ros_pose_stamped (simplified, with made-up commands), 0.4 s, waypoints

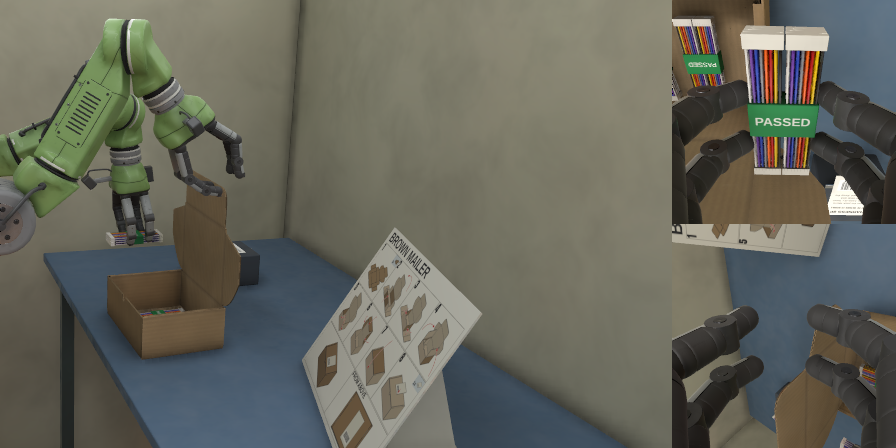R 541 -219 352, 62 1 -78, -78 0 -62, 29, tips 18 -23 147, 18 22 147, -18 22 147, -18 -22 147. L 502 138 162, 14 1 -99, -1 100 1, 37, tips 19 26 147, 18 -27 146, -18 -27 147, -18 26 147. Base. Camera 75 -1371 603, 50 83 -25, 87 -49 9
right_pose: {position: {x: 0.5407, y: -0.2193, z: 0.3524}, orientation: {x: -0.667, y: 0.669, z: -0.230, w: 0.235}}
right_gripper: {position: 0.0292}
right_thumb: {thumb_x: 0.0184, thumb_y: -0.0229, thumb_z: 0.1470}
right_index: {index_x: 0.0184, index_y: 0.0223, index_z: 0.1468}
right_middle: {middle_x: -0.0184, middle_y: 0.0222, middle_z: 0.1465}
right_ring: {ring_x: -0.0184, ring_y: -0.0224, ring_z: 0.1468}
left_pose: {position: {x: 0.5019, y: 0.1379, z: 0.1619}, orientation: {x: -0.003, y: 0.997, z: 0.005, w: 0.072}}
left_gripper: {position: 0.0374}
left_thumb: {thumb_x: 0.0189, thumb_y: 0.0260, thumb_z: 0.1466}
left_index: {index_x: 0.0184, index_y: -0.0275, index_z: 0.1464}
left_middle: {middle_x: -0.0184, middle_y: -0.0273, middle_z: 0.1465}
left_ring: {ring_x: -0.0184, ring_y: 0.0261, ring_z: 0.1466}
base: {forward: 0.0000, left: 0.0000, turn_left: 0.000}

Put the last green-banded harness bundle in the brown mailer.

right_pose: {position: {x: 0.5407, y: -0.2198, z: 0.3522}, orientation: {x: -0.667, y: 0.668, z: -0.231, w: 0.236}}
right_gripper: {position: 0.0294}
right_index: {index_x: 0.0184, index_y: 0.0226, index_z: 0.1469}
right_middle: {middle_x: -0.0184, middle_y: 0.0223, middle_z: 0.1465}
right_ring: {ring_x: -0.0184, ring_y: -0.0225, ring_z: 0.1467}
left_pose: {position: {x: 0.5083, y: 0.0033, z: 0.1257}, orientation: {x: -0.007, y: 0.997, z: 0.000, w: 0.071}}
left_gripper: {position: 0.0226}
left_thumb: {thumb_x: 0.0189, thumb_y: 0.0126, thumb_z: 0.1424}
left_index: {index_x: 0.0184, index_y: -0.0067, index_z: 0.1401}
left_middle: {middle_x: -0.0184, middle_y: -0.0056, middle_z: 0.1393}
left_ring: {ring_x: -0.0184, ring_y: 0.0058, ring_z: 0.1401}
